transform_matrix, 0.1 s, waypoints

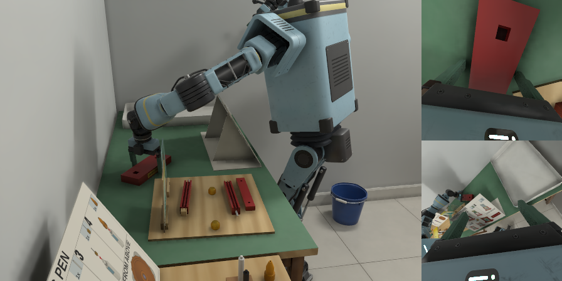R 375 -210 466, 39 63 -68, 48 -76 -43, 110. L 373 527 17, 1 -9 -100, -98 -19 1, 110. Base. Camera -595 1413 652, 55 -74 -38, -80 -60 -1
right matrix: 0.789 0.479 0.386 0.375 0.156 -0.763 0.627 -0.210 0.595 -0.434 -0.677 0.466; gripper: 0.110
left matrix: 0.187 -0.982 0.010 0.373 -0.978 -0.187 -0.089 0.527 0.090 0.007 -0.996 0.017; gripper: 0.110
base: 0.000 0.000 0.000

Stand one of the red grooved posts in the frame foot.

right matrix: 0.791 0.476 0.386 0.375 0.155 -0.765 0.625 -0.210 0.592 -0.435 -0.678 0.466
left matrix: 0.188 -0.982 0.010 0.373 -0.978 -0.188 -0.092 0.527 0.092 0.008 -0.996 0.037
